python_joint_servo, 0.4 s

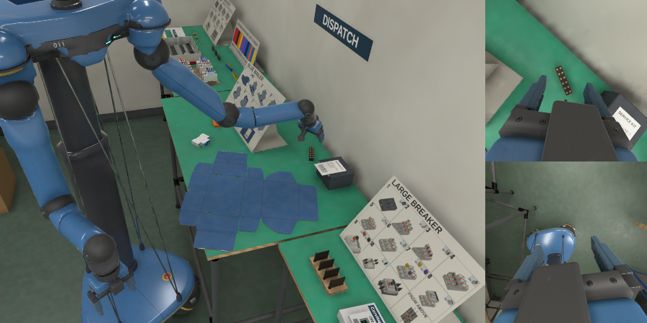R joints 4 1 111 0 -112 -4, 431 -239 83, 0 0 -100, 0 -100 0, 94. L joints 57 38 58 -19 -70 39, 387 810 121, -3 53 -85, 100 5 0, 75. Torso joints 768. Base. Camera 1077 -450 1076, -51 59 -63, 73 68 4
right.servo_j([0.067, 0.020, 1.939, 0.000, -1.959, -0.067])
right.gripper.move(0.094)
left.servo_j([0.990, 0.656, 1.011, -0.339, -1.222, 0.679])
left.gripper.move(0.075)
torso.move(0.768)
base.move(0.000, 0.000, 0.000)

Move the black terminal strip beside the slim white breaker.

right.servo_j([0.065, 0.022, 1.956, 0.000, -1.978, -0.065])
left.servo_j([0.989, 0.656, 1.031, -0.336, -1.240, 0.672])
torso.move(0.723)
